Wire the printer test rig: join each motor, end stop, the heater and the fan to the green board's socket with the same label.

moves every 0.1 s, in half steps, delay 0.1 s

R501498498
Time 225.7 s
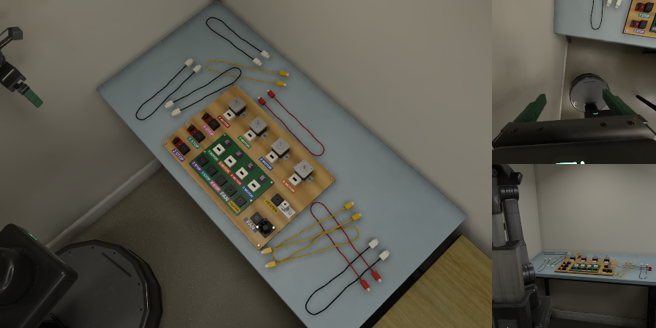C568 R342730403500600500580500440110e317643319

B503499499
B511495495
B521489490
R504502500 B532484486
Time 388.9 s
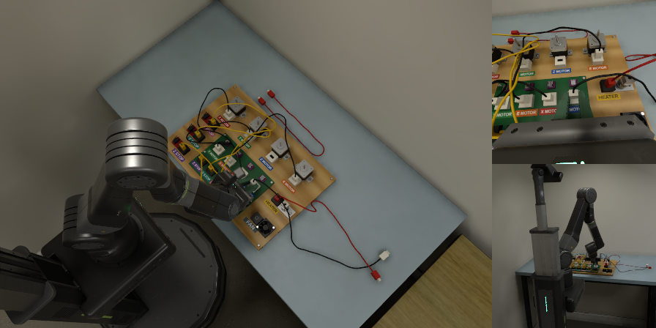C568 R487795356551575542565499424016e446658324

R497514501
R497516501
R499520502
hold
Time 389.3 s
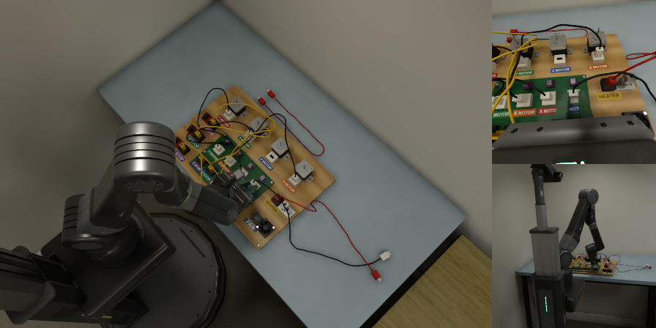C568 R487797356551574543565499424016e449659323

hold
R497504501
R497498501
R499496502
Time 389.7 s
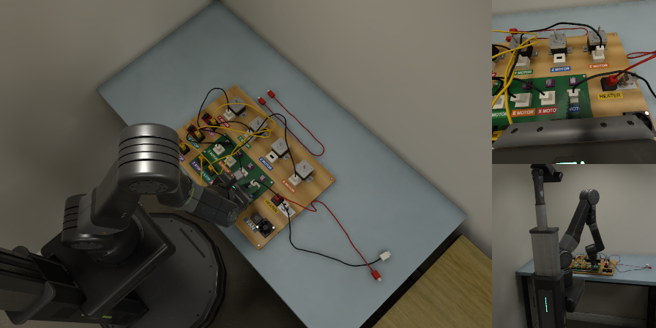C568 R487797356551574543565499424016e450660323

hold
hold
R498496499501500498514
hold
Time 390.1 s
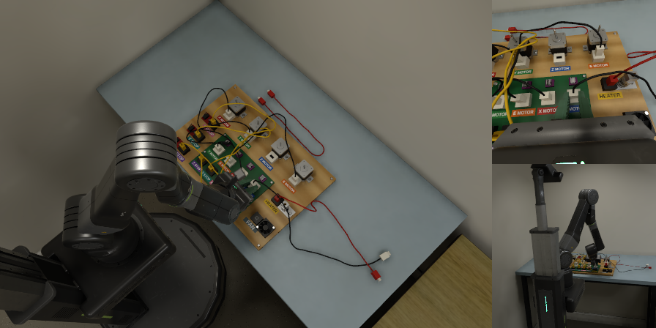C568 R487797356551575542565499424016e449660323

hold
hold
hold
hold
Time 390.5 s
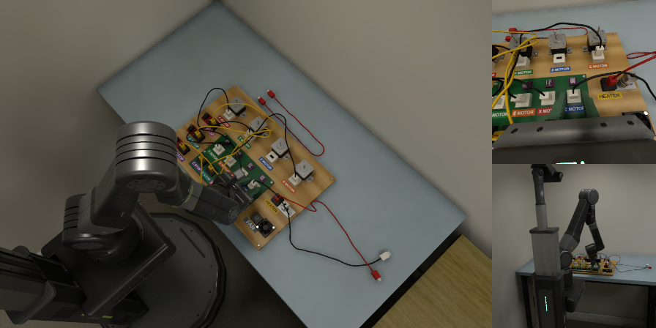C568 R487797356551575542565499424030e449659323

R497496501
R497480497499498496500
R496462492499492491500
R501452485496478488500
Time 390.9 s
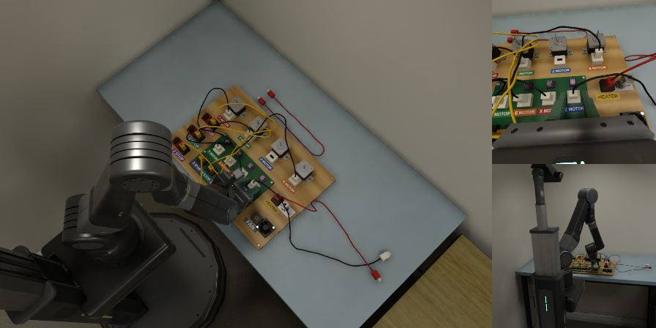C568 R487794356552574543566497425030e447658323

R509452480490464486500
R527454467484456486500
R546458455477452487497
R567466444470454489500
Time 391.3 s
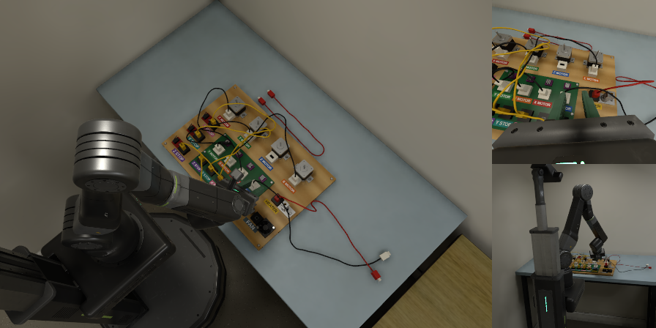C568 R491784350546573551583484446030e436652321

R583474437463458491500
R591482431460464494500
R594488430459472496500
R596494431458476498500
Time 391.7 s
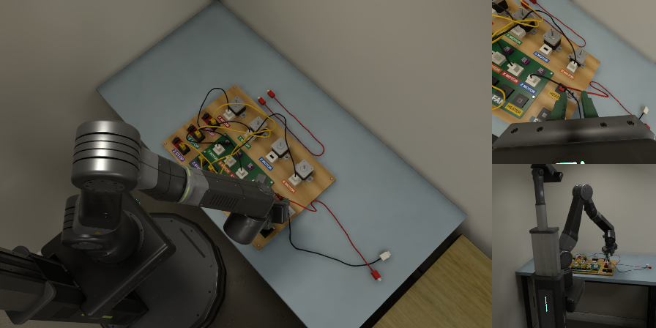C568 R509779336536583543593470480027e435651321

R596500431458480499500
R598504431456482499500
R598506431453484500500
R598510429451488499500
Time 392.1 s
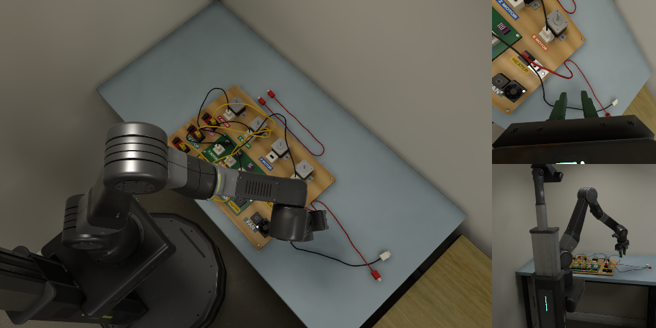C568 R530779321531593520594467505027e445657322

R596514429449488500500
R594518430445488499500
R591522433443488498500
R581526440442488500500
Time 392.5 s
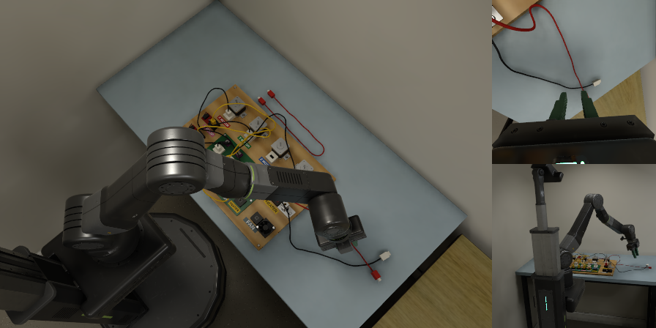C568 R551782305531594486593473525027e459668324

R570530447441488500500
R554536456441486498500
R542540466445482499500
R528538476453482500500
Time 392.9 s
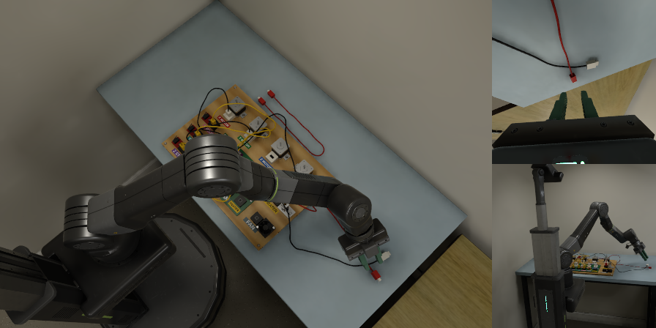C568 R565788294534581451590488543027e473682327

R516536487461484501500
R507534494478490501500
R501534498493496502500
R499520497
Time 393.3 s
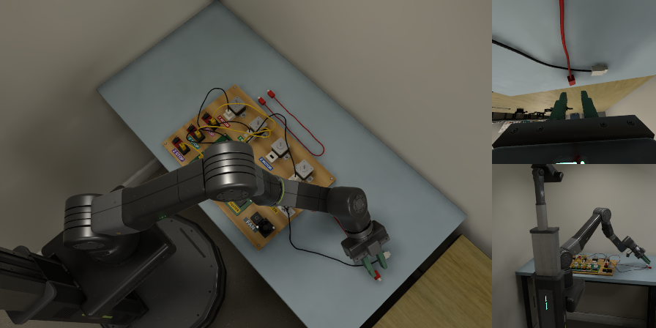C568 R569796291538568438585500552027e480693328

hold
hold
hold
R494504500504502501504
R492510497507502505500
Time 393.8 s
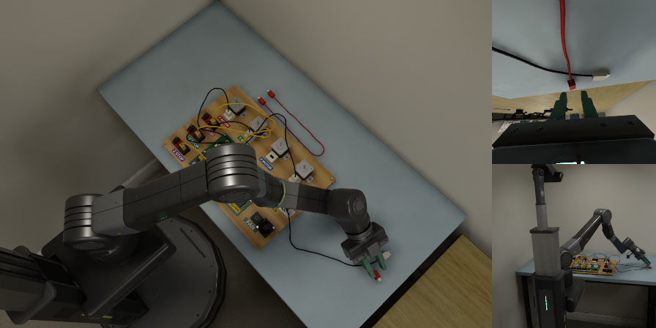C568 R569798291538569438585500552027e481695328

R496516494
R500520494
R499518496
R499514497
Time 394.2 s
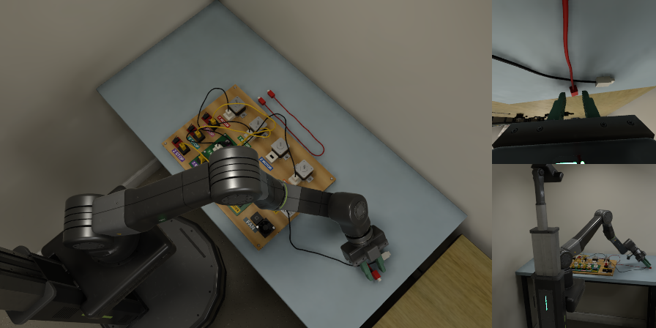C568 R569802290536571440586501551031e482697327

hold
hold
R498498499
R498498499500502500469
hold
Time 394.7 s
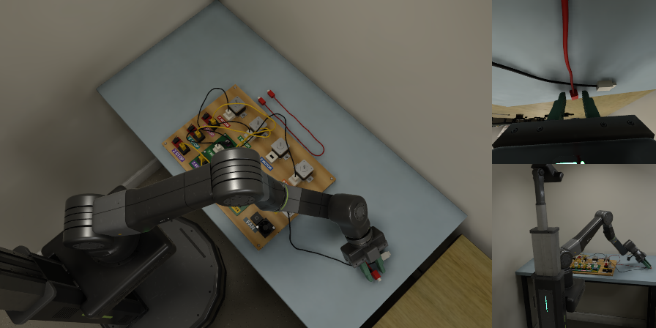C568 R569804290536571440586500551031e483698327

hold
hold
hold
hold
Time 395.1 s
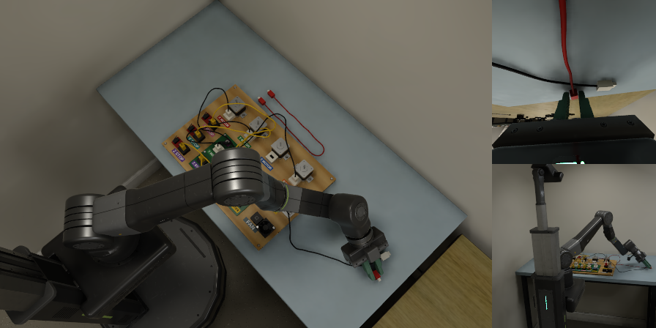C568 R569804290535571439586501551014e483699327

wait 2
R496476501501500496500
R492452504
R479432510
R465426519505500504500
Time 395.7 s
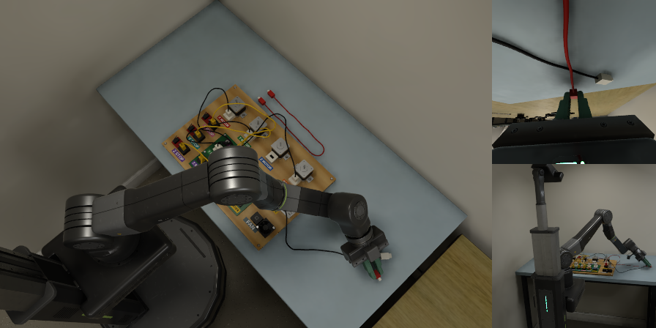C568 R568799290537571440586499551013e481695327

R439430533514502514500
R415440546523506525500
R401456555526504533500
R396470562528500534500
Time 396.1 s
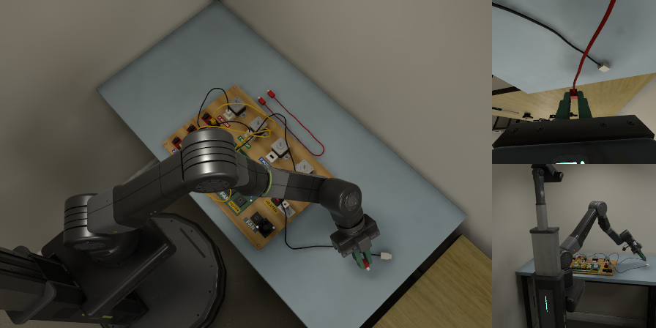C568 R556785296529579446587502549013e470679330

R392480563531496533500
R391486565531494531500
R391490565533494531500
R391494566533492531500
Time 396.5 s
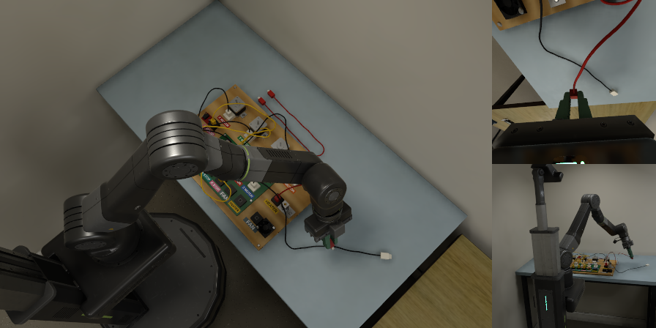C568 R534780309510593465584511553013e457667332

R389498566536490530500
R389502566540490530500
R391504566545492529500
R392508567549494529500
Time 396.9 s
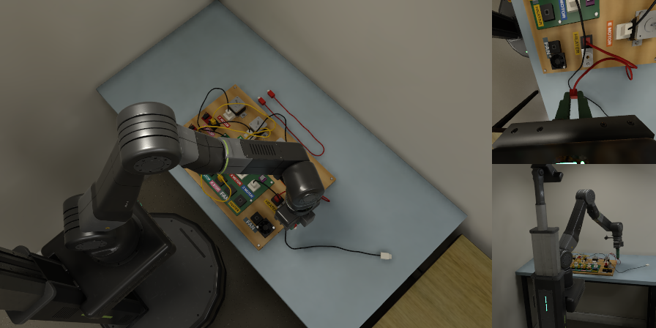C568 R511780323490599491577514562013e448660332

R400512564552496527500
R410514559552500526500
R426518552555504524500
R437522543554508522500
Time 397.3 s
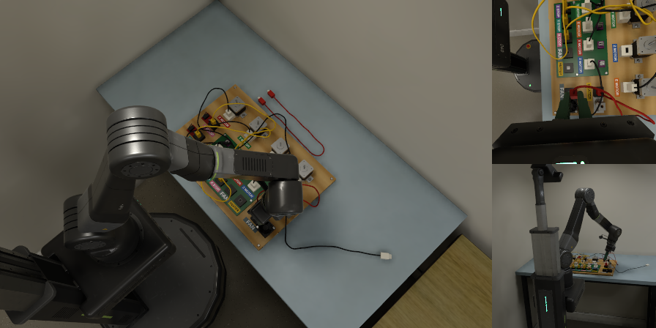C568 R490782337471592526573504568013e446658329

R450530533539508521500
R459540524523504519500
R474542514510500514500
R487534506503500510500
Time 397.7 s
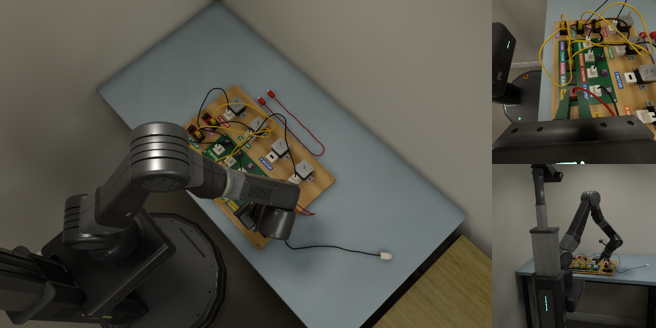C568 R479789344459575552576497565013e455664325

R495518502
hold
hold
R496502499497498501500
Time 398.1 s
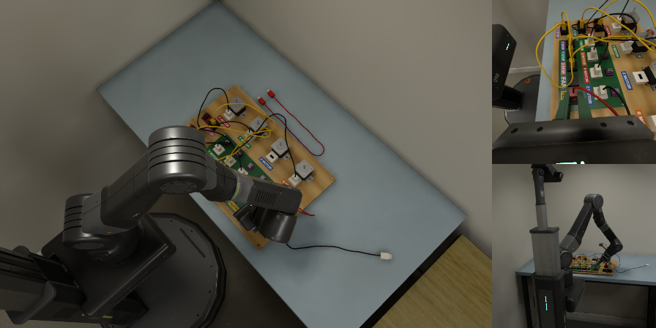C568 R477794345456573553576499565013e460668325

R497506497
R498508499
R498508499
R497510501
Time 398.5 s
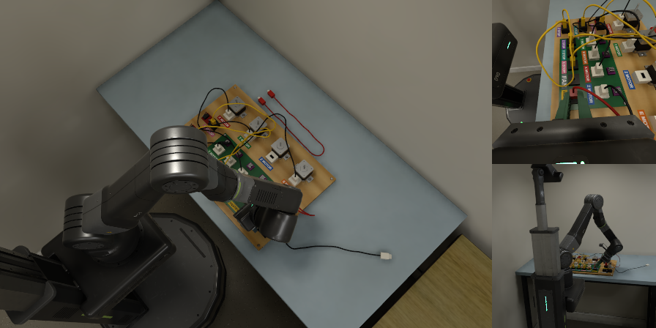C568 R477795345455573552576500565013e461669325

R496514499
R496516499
R496518499
R496514501
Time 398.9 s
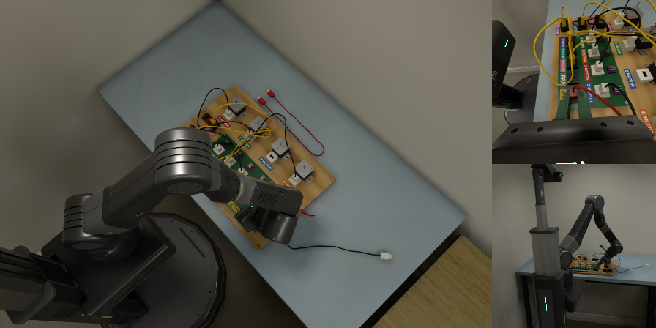C568 R477797345455572552576500565013e462671325

hold
hold
R496504501
R496496501
hold
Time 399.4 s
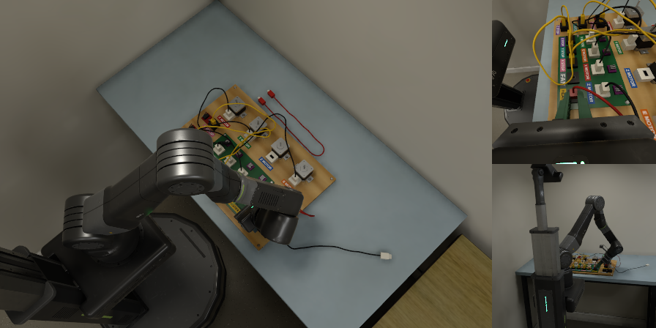C568 R477797345455572552576500565013e463671325

hold
R496496499500500500514
hold
hold
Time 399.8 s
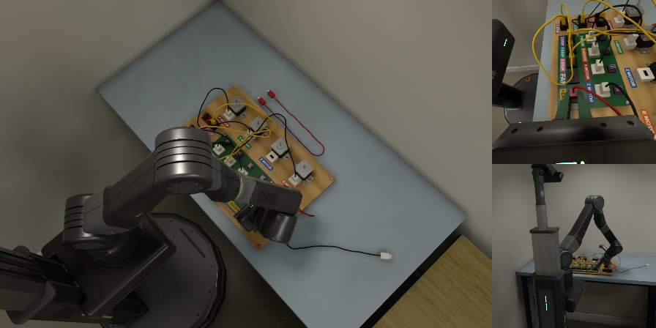C568 R477797345456573552576500565013e462670325

hold
R500494500
R506478496499502496500
R515460488502504490500
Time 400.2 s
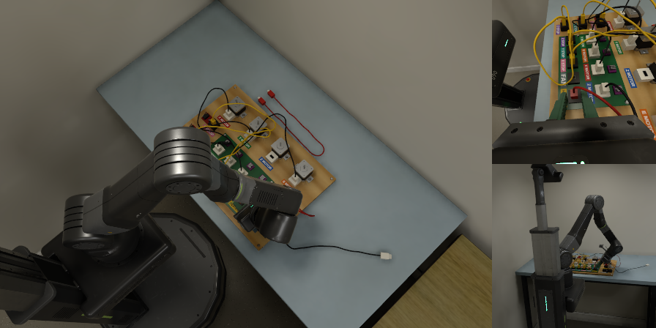C568 R477796345456573552576500565027e462670325

R525454484500514487500
R536456483500528489500
R532466488501542498500
R526476493502552505504
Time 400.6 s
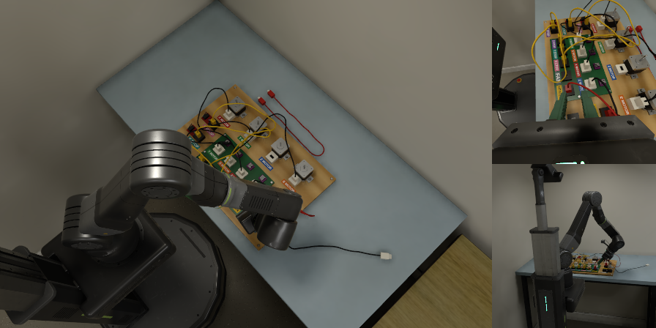C568 R484787342470576557585494553027e454663321

R526484493503558510500
R528484493502558511500
R528486493505558515500
R531486492508558514500
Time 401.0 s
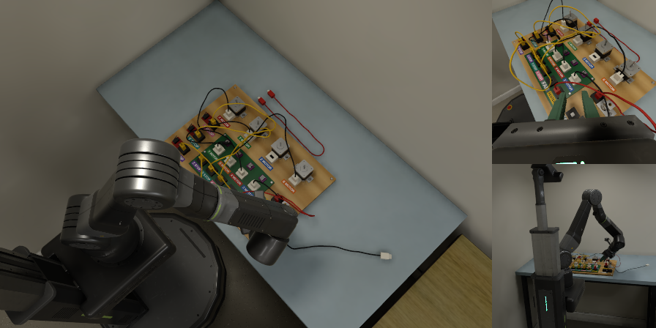C568 R490783340491573567599501513031e449660316

R534486489508556514500
R534486489509556516500
R535488487511556517500
R535488485513554516500
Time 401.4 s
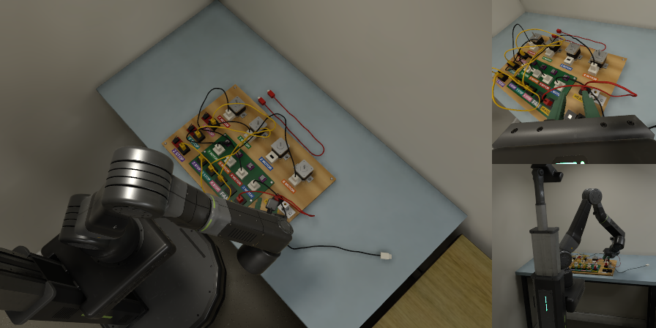C568 R498781338513569571595513470031e446658312

R537488486515554516500
R540488485515554516500
R542490484517554517500
R542490484519552518500
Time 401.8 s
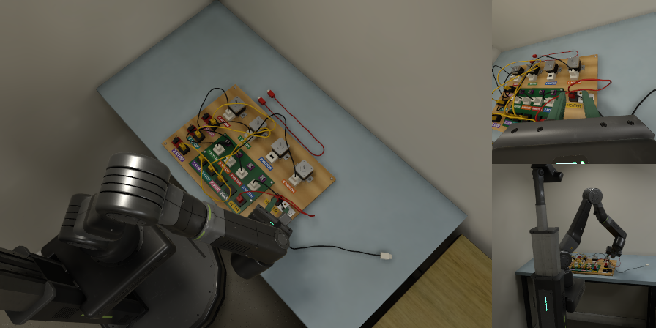C568 R507778334533564569573529438031e445658309

R542492484521552518500
R543492482523552519500
R544492480524550517500
R545492480524550515500
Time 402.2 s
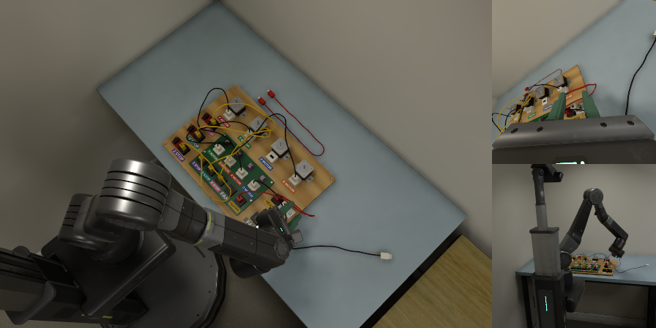C568 R517777330550559563539550422031e445658307

R545494480526550516500
R546496479528548517500
R546496479531548515500
R546496479531548515500
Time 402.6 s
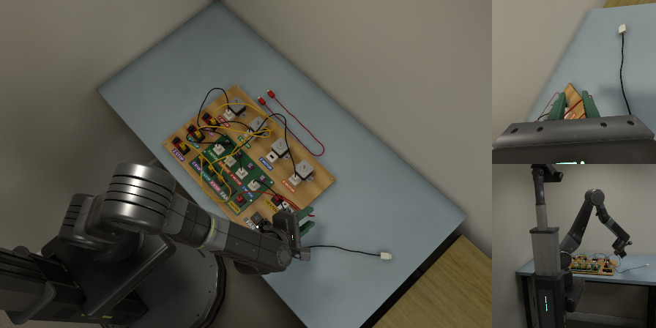C568 R527776326565555553502568427031e447659306

R546496479532548516500
R545498480533546514500
R545500480534546512500
R544500478536544513500
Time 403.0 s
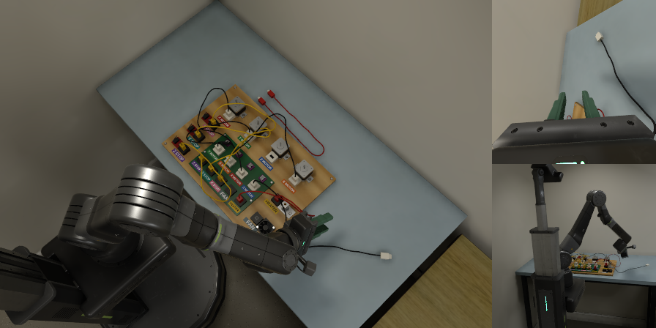C568 R538776321575552541471582450031e450661305

R544500478536544511500
R542502479536544511500
R541502481538544512500
R539502480539542510500
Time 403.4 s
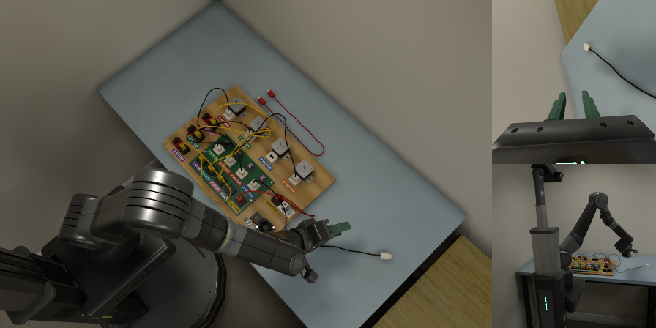C568 R548776316582550529452587488031e453664305

R537504481540542508500
R537504481540542508500
R535506481540542508500
R534506483540542508500
